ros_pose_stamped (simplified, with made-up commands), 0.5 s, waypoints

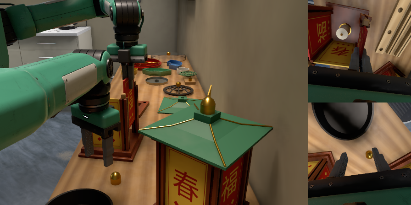R 459 -135 129, 0 1 -100, -77 64 1, 56. L 513 122 219, 0 0 -100, 98 -19 0, 3. Base. Camera 582 -688 472, 1 93 -36, 100 -1 0
right_pose: {position: {x: 0.4592, y: -0.1352, z: 0.1295}, orientation: {x: -0.424, y: 0.906, z: 0.004, w: 0.001}}
right_gripper: {position: 0.0556}
left_pose: {position: {x: 0.5134, y: 0.1223, z: 0.2194}, orientation: {x: 0.771, y: 0.637, z: 0.002, w: 0.001}}
left_gripper: {position: 0.0032}
base: {forward: 0.0000, left: 0.0000, turn_left: 0.000}

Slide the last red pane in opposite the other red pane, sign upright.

right_pose: {position: {x: 0.4592, y: -0.1351, z: 0.1295}, orientation: {x: -0.424, y: 0.906, z: 0.004, w: 0.001}}
left_pose: {position: {x: 0.5139, y: 0.1208, z: 0.1790}, orientation: {x: 0.771, y: 0.637, z: 0.002, w: 0.001}}
left_gripper: {position: 0.0061}
base: {forward: -0.0001, left: 0.0000, turn_left: 0.000}
